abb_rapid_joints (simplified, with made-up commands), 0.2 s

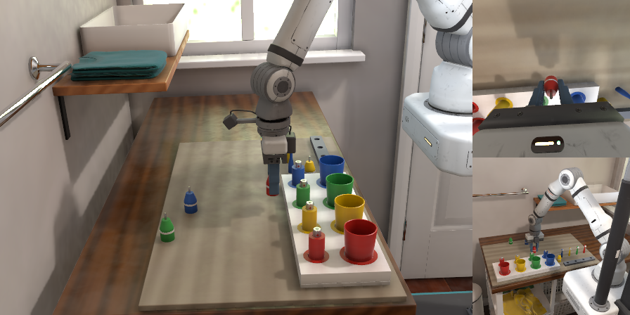R joints -25 42 106 0 32 26, 534 223 70, 0 0 -100, -1 -100 0, 26. Torso joints 564. Base. Camera 606 1225 570, 0 -92 -40, -100 1 -4
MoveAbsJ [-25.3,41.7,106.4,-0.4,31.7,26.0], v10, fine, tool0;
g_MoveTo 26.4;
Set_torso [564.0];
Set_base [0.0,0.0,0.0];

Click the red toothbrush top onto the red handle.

MoveAbsJ [-30.7,40.4,103.4,-0.2,36.1,31.1], v300, fine, tool0;
g_MoveTo 0.0;
Set_base [0.1,0.0,0.0];
